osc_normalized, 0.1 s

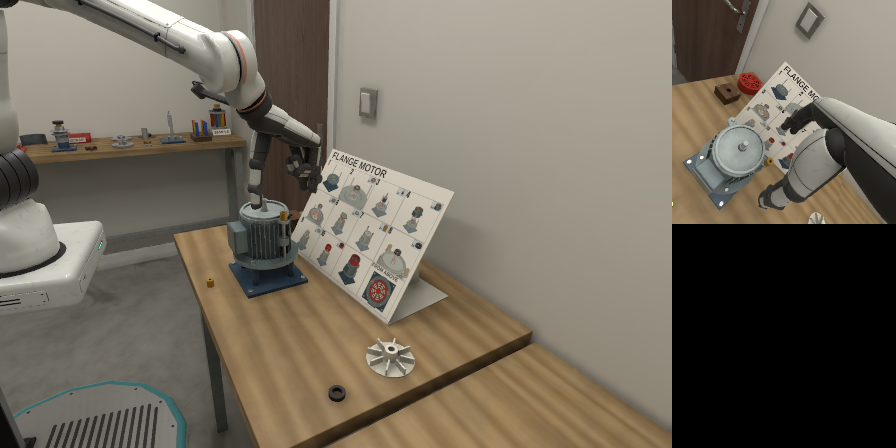R 610 -117 236, 1 1 -100, 86 51 1, 125, tips 21 -6 177, 34 139 179, 9 143 178, -14 57 94, -30 56 84. Base. Camera 459 -889 512, 30 86 -41, 95 -32 3

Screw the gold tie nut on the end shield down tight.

[0.000, 0.000, 0.006, 0.004, -0.005, 0.030, -0.58, 0.001, 0.023, 0.000, -0.001, -0.018, -0.001, 0.000, -0.025, 0.000, 0.000, 0.000, 0.000, 0.000, 0.000, 0.000, 0.000, 0.000, 0.000]
